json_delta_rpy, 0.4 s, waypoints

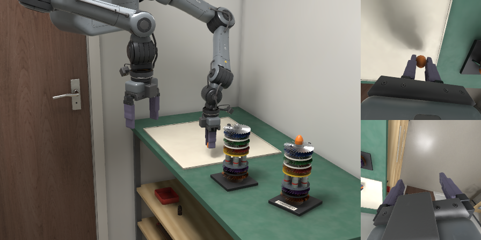R 463 -266 356, 0 0 -100, 0 -100 0, 94. L 316 290 68, 0 0 -100, 82 -57 0, 26. Base. Camera 1518 -1387 893, -59 73 -33, 78 63 0

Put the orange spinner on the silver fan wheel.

{"right": {"position": {"x": 0.3, "y": 0.3, "z": 0.2}}, "left": {"position": {"x": 63.1, "y": -37.9, "z": 100.7}, "rotation": {"roll": 0.2, "pitch": -0.1, "yaw": 25.8}, "grip": 0.00}, "base": {"forward": 0.1, "left": -0.1, "turn_left": 0.0}}
